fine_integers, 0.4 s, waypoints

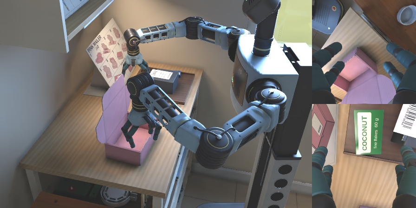R 523 -430 124, -6 -18 -98, -100 7 5, 112, tips 19 -66 131, 19 66 131, -19 66 131, -19 -65 131. L 484 203 236, -1 -1 -100, 90 44 -1, 69, tips 19 43 129, 19 -43 129, -19 -43 129, -19 43 129. Base. Camera 467 1172 1062, -3 -82 -58, -100 2 1
52331,-43040,12390,20348,-21645,1335,11170,1858,-6620,13095,1857,6604,13108,-1857,6557,13096,-1857,-6547,13093,48446,20315,23619,-16595,-26654,230,6934,1857,4297,12941,1857,-4258,12922,-1857,-4278,12925,-1857,4301,12906,0,0,0

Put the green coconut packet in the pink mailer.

51877,-43820,8655,20343,-21641,1343,10331,1858,-6174,13111,1857,6178,13122,-1857,6262,13102,-1857,-6233,13100,48453,20409,23596,-16602,-26664,245,6941,1857,4271,12944,1857,-4294,12922,-1857,-4311,12925,-1857,4353,12936,5,-3,7
